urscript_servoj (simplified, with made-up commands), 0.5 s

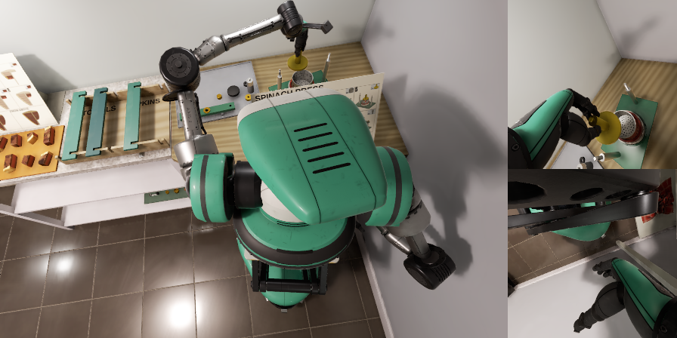R joints -41 34 -21 142 0 -110 1, 37 -255 725, -67 -58 -46, 40 23 -89, 96, tips 15 -12 123, 21 106 124, 4 106 125, -13 107 122, -28 104 102. L joints 127 19 -105 85 89 -64 53, 577 -31 1090, -1 0 -100, -96 27 1, 13, tips 15 -32 124, 24 -60 126, 6 -60 125, -10 -43 56, -22 -41 51. Torso joints 235. Base. Camera -177 43 1778, 39 9 -91, 4 -100 -8
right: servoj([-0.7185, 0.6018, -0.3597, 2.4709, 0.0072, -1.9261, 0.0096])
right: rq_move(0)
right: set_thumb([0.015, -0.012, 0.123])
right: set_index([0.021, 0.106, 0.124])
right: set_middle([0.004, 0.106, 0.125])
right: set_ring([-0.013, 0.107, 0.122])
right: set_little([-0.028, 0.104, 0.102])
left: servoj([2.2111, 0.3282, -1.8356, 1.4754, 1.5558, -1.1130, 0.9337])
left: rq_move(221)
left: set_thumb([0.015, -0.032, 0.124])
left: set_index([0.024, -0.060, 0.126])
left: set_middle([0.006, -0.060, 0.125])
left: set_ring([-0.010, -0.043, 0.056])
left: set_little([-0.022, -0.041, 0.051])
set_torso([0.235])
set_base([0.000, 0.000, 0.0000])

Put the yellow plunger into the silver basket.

right: servoj([-0.7189, 0.6015, -0.3596, 2.4693, 0.0078, -1.9242, 0.0096])
left: servoj([2.1025, 0.2604, -1.8910, 1.4749, 1.4325, -1.0165, 1.0367])
left: rq_move(254)
left: set_thumb([0.019, -0.059, 0.113])
left: set_index([0.021, -0.044, 0.120])
left: set_middle([0.006, -0.048, 0.120])
left: set_little([-0.021, -0.041, 0.051])
set_base([0.000, 0.000, -0.0001])
